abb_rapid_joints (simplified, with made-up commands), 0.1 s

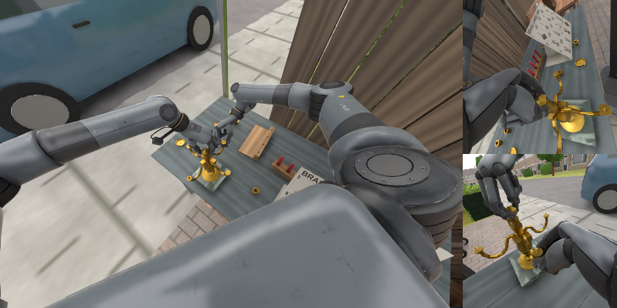R joints 57 50 -75 65 142 -72 -47, 500 -152 162, -66 28 -70, 39 92 0, 4, tips 17 36 124, 24 55 124, 6 58 125, -14 43 56. L joints 71 42 -77 104 107 -55 -52, 451 -54 239, 0 0 -100, 46 89 0, 21, tips 21 -30 123, 26 -70 124, 6 -65 124, -13 -42 57. Torso joints 752. Base. Head -23 59. Camera 115 -26 750, 47 -20 -86, -39 -92 0
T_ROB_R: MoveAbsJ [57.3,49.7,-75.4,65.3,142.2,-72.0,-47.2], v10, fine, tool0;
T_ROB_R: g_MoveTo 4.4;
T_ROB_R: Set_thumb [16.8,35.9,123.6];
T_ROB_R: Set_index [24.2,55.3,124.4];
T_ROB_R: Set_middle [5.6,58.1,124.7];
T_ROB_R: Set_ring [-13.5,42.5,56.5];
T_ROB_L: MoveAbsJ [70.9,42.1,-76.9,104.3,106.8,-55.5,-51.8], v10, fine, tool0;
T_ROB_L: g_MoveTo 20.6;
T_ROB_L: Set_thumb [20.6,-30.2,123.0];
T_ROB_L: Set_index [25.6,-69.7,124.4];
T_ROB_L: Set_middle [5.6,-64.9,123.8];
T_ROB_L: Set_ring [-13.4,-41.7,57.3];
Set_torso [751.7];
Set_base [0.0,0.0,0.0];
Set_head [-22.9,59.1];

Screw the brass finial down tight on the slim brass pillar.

T_ROB_R: MoveAbsJ [57.2,50.1,-75.5,65.9,142.2,-71.7,-47.1], v30, fine, tool0;
T_ROB_R: g_MoveTo 0.0;
T_ROB_R: Set_thumb [17.6,44.3,121.3];
T_ROB_R: Set_index [24.2,52.0,124.2];
T_ROB_R: Set_middle [5.6,52.3,122.3];
T_ROB_R: Set_ring [-13.4,42.3,56.2];
T_ROB_L: MoveAbsJ [71.0,42.3,-77.1,105.0,106.7,-55.5,-51.5], v30, fine, tool0;
T_ROB_L: g_MoveTo 6.1;
T_ROB_L: Set_thumb [19.6,-38.3,120.9];
T_ROB_L: Set_index [25.6,-65.8,123.4];
T_ROB_L: Set_middle [5.6,-62.1,122.9];
T_ROB_L: Set_ring [-13.4,-42.2,56.6];
Set_base [-0.1,0.0,0.0];
